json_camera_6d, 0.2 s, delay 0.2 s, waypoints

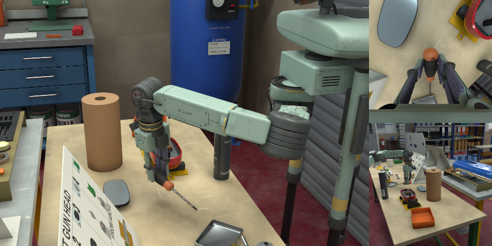R -79 139 1194, 6 87 48, 69 -39 61, 31. Base. Camera 690, 1 -92 -39
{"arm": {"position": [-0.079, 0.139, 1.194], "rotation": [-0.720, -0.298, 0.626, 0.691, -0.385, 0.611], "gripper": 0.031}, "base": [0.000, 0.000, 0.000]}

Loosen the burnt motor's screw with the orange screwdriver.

{"arm": {"position": [-0.079, 0.084, 1.189], "rotation": [-0.542, -0.562, 0.625, 0.837, -0.290, 0.465], "gripper": 0.000}, "base": [0.000, 0.000, 0.000]}
